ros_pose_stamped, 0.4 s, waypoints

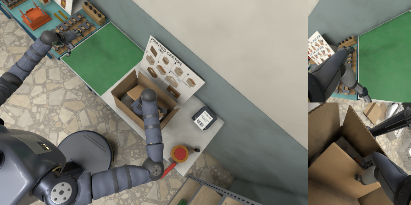R 558 -239 1036, 51 12 -85, -86 7 -51, 14, tips 14 31 125, 21 61 125, 4 60 126, -13 61 122, -28 60 109. L 627 331 1001, 0 -2 -100, -98 -20 0, 96, tips 15 36 106, 21 -130 107, 4 -130 108, -13 -131 104, -31 -125 84. Base. Camera 314 -335 1969, 30 6 -95, 56 -82 13
right_pose: {position: {x: 0.5582, y: -0.2394, z: 1.0355}, orientation: {x: -0.666, y: 0.694, z: -0.140, w: 0.236}}
right_gripper: {position: 0.0143}
right_thumb: {thumb_x: 0.0144, thumb_y: 0.0311, thumb_z: 0.1249}
right_index: {index_x: 0.0211, index_y: 0.0605, index_z: 0.1254}
right_middle: {middle_x: 0.0036, middle_y: 0.0603, middle_z: 0.1256}
right_ring: {ring_x: -0.0128, ring_y: 0.0609, ring_z: 0.1222}
right_little: {little_x: -0.0277, little_y: 0.0598, little_z: 0.1093}
left_pose: {position: {x: 0.6274, y: 0.3313, z: 1.0008}, orientation: {x: 0.776, y: -0.631, z: 0.007, w: 0.005}}
left_gripper: {position: 0.0960}
left_thumb: {thumb_x: 0.0148, thumb_y: 0.0361, thumb_z: 0.1058}
left_index: {index_x: 0.0207, index_y: -0.1300, index_z: 0.1072}
left_middle: {middle_x: 0.0039, middle_y: -0.1302, middle_z: 0.1083}
left_ring: {ring_x: -0.0130, ring_y: -0.1314, ring_z: 0.1039}
left_little: {little_x: -0.0309, little_y: -0.1246, little_z: 0.0837}
base: {forward: 0.0000, left: 0.0000, turn_left: 0.000}

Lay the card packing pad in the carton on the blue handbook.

right_pose: {position: {x: 0.5575, y: -0.2388, z: 0.9986}, orientation: {x: -0.673, y: 0.718, z: -0.059, w: 0.170}}
right_gripper: {position: 0.0583}
right_thumb: {thumb_x: 0.0163, thumb_y: 0.0052, thumb_z: 0.1227}
right_index: {index_x: 0.0212, index_y: 0.0813, index_z: 0.1254}
right_middle: {middle_x: 0.0036, middle_y: 0.0806, middle_z: 0.1256}
right_ring: {ring_x: -0.0119, ring_y: 0.0833, ring_z: 0.1209}
right_little: {little_x: -0.0268, little_y: 0.0876, little_z: 0.1077}
left_pose: {position: {x: 0.6281, y: 0.3313, z: 1.0003}, orientation: {x: 0.776, y: -0.631, z: 0.007, w: 0.006}}
left_thumb: {thumb_x: 0.0148, thumb_y: 0.0360, thumb_z: 0.1058}
left_index: {index_x: 0.0206, index_y: -0.1291, index_z: 0.1071}
left_middle: {middle_x: 0.0035, middle_y: -0.1299, middle_z: 0.1082}
left_ring: {ring_x: -0.0130, ring_y: -0.1314, ring_z: 0.1038}
left_little: {little_x: -0.0309, little_y: -0.1244, little_z: 0.0837}
